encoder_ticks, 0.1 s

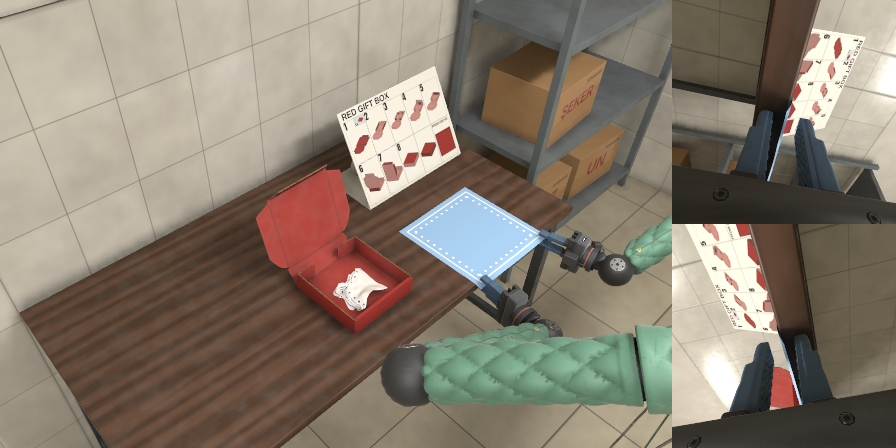R joints 31 63 -84 122 -62 -64 26, 619 -274 -1, 99 13 0, 0 0 -100, 21. L joints 64 29 -121 116 -43 -91 24, 635 -13 -1, 98 -22 0, 0 0 100, 21. Torso joints 710. Base. Camera 147 1037 1214, 52 -52 -68, -71 -70 0
2401,2763,1097,3437,1340,1324,2340,21,2780,2374,673,3367,1559,1013,2321,21,710,0,0,2048

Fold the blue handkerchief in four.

2401,2763,1097,3437,1341,1324,2339,20,2780,2374,673,3367,1558,1012,2322,18,710,0,0,2048
